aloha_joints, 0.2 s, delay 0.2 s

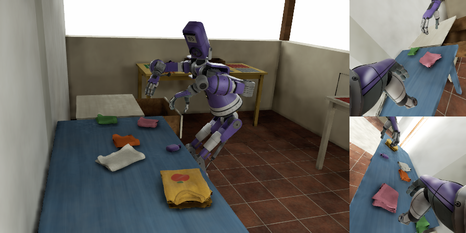R joints 111 34 -75 122 59 -63 26, 473 52 988, 25 8 -96, 44 88 19, 62, tips 15 10 125, 21 86 126, 4 86 125, -13 87 122. L joints 126 111 -87 116 114 -59 -33, 378 420 992, 12 -7 -99, -84 53 -14, 60, tips 15 -9 124, 21 -84 126, 4 -84 125, -12 -85 122. Torso joints 374. Base. Camera 911 2138 1560, -27 -91 -32, -96 27 5
[2.201, 1.944, -1.523, 2.017, 1.994, -1.027, -0.574, 0.63, 0.015, -0.009, 0.124, 0.021, -0.084, 0.126, 0.004, -0.084, 0.125, -0.012, -0.085, 0.122, 1.943, 0.586, -1.317, 2.134, 1.026, -1.094, 0.451, 0.64, 0.015, 0.010, 0.125, 0.021, 0.086, 0.126, 0.004, 0.086, 0.125, -0.013, 0.087, 0.122, 0.374, 0.000, 0.000, 0.000]

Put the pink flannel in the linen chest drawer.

[2.202, 1.944, -1.523, 2.017, 1.995, -1.027, -0.574, 0.63, 0.015, -0.009, 0.124, 0.021, -0.084, 0.126, 0.004, -0.084, 0.125, -0.012, -0.085, 0.122, 1.923, 0.366, -1.364, 1.821, 1.171, -1.050, 0.259, 0.67, 0.015, 0.007, 0.125, 0.021, 0.086, 0.126, 0.004, 0.087, 0.125, -0.013, 0.088, 0.122, 0.375, 0.000, 0.000, 0.000]
